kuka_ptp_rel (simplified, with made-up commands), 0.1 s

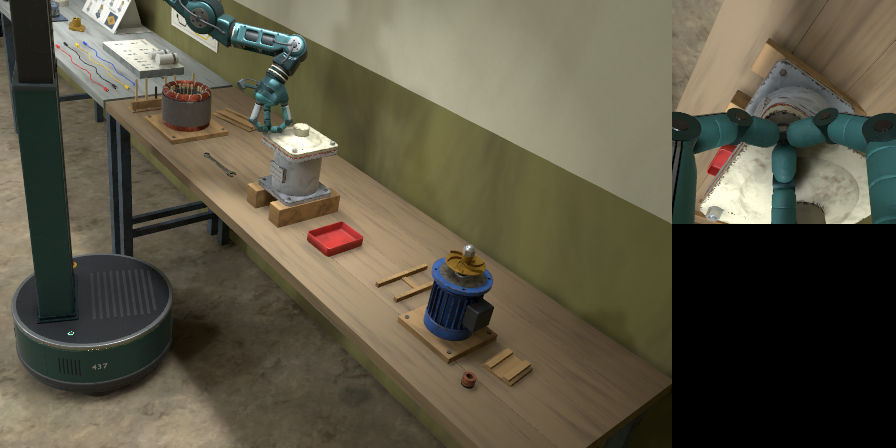R joints 28 48 38 -33 -111 -57, 490 -282 228, 1 0 -100, 92 40 0, 9, tips 0 -13 135, 10 6 136, -12 7 136. Torso joints 834. Base. Camera -3 -1971 986, 35 79 -51, 94 -33 13

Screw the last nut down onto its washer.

PTP_REL {A1 -0.04, A2 -0.36, A3 0.83, A4 -0.09, A5 -0.40, A6 -0.19}
GRIP(0.0)
